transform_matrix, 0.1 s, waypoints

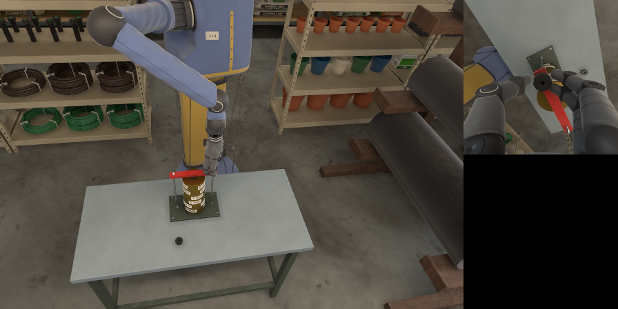R 704 -231 304, -1 0 -100, 76 -65 0, 35, tips 0 -29 177, 15 28 178, -15 28 178. Base. Camera 1536 -563 1345, -61 31 -73, 37 93 8
matrix: 0.649 0.761 -0.006 0.704 0.761 -0.649 0.000 -0.231 -0.004 -0.004 -1.000 0.304; gripper: 0.035; thumb: 0.000 -0.029 0.177; index: 0.015 0.028 0.178; middle: -0.015 0.028 0.178
base: 0.000 0.000 0.000

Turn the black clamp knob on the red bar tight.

matrix: 0.698 0.716 -0.007 0.704 0.716 -0.698 0.002 -0.231 -0.003 -0.006 -1.000 0.304; gripper: 0.016; thumb: 0.000 -0.022 0.176; index: 0.015 0.020 0.178; middle: -0.015 0.022 0.178
